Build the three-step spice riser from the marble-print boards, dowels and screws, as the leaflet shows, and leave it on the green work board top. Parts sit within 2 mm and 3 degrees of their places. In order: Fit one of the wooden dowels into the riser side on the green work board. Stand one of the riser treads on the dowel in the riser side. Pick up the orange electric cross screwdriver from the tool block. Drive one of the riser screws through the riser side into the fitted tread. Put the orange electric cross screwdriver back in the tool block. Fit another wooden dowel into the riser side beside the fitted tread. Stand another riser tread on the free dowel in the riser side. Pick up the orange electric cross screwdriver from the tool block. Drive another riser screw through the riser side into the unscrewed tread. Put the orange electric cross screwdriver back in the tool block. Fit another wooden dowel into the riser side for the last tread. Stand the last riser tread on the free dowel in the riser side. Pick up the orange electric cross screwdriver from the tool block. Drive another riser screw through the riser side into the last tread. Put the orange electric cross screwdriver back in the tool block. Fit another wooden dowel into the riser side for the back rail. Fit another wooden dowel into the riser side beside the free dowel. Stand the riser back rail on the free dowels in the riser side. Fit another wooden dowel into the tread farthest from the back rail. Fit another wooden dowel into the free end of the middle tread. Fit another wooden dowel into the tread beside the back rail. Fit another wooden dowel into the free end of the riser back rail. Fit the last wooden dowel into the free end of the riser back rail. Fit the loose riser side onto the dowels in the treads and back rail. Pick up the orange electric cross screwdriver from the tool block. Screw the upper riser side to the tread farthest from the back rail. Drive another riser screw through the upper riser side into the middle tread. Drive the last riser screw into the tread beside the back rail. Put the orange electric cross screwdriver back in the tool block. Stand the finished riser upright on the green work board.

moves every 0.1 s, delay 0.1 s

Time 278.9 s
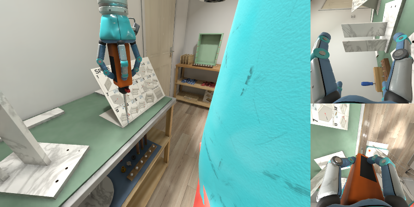C530 R479523329500600500540500409037t500474622i524500622m500524622r474500622e544466360 L396555241485501599568572509126t500586615i586500615m500414615r414500615e410510131 E441530

B514500500
B528500497
B541500497
B545503516
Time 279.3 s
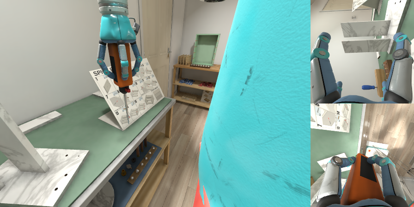C530 R479523329499600501540501409037t500474622i524500622m500524622r474500622e546466359 L396554241485500599568572510126t500586615i586500615m500414615r414500615e411510131 E441530

B543503512
B532503506
B517504501
hold
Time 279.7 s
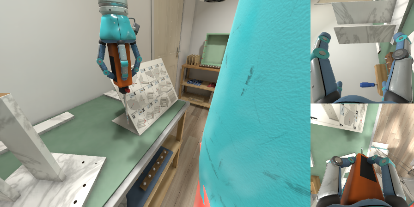C530 R479523329500600500540500409037t500474622i524500622m500524622r474500622e547466359 L396555241486501599569572509126t500586615i586500615m500414615r414500615e411510130 E441530

hold
hold
hold
hold
